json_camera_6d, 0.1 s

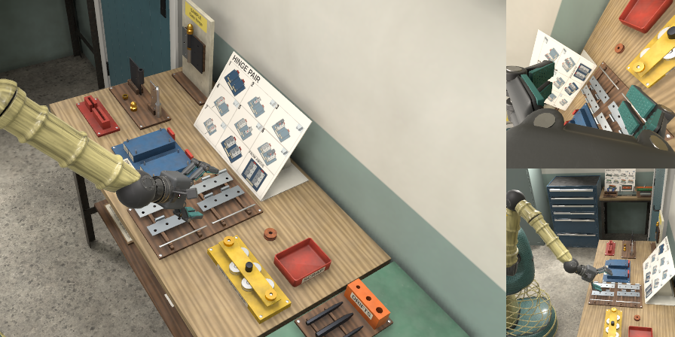R -126 57 1372, 57 5 82, -34 92 18, 112. Base. Camera 1216, 9 -72 -69
{"arm": {"position": [-0.126, 0.057, 1.372], "rotation": [0.747, 0.379, -0.547, -0.336, 0.924, 0.182], "gripper": 0.112}, "base": [0.000, 0.000, 0.000]}

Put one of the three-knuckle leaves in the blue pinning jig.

{"arm": {"position": [-0.135, 0.037, 1.401], "rotation": [0.567, 0.650, -0.506, -0.578, 0.752, 0.317], "gripper": 0.112}, "base": [0.000, 0.000, 0.000]}
